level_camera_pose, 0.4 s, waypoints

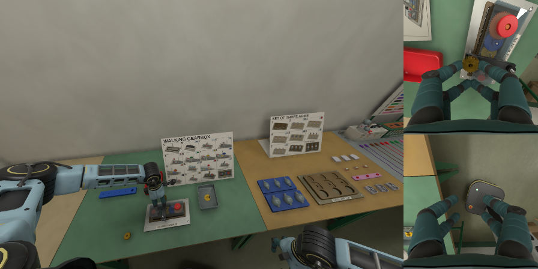R 291 651 71, 0 100 0, 13 0 -99, 41, tips 19 -29 131, 19 28 131, -19 28 131, -19 -29 131. L -212 687 299, -5 100 -2, 37 0 -93, 22, tips 19 19 130, 19 -19 131, -19 -5 126, -19 5 126. Base. Camera 780, 0 65 76, 100 0 0
R573663268500600500513500401041t500500500i500500500m500500500r500500500 L447672325495600498537500407022t500500500i500500500m500500500r500500500 B500500500

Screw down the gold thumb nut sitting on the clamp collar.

R573663268500600499513499401041 L448672330495600503439500421007t500479491i500531484m500515491r500485491
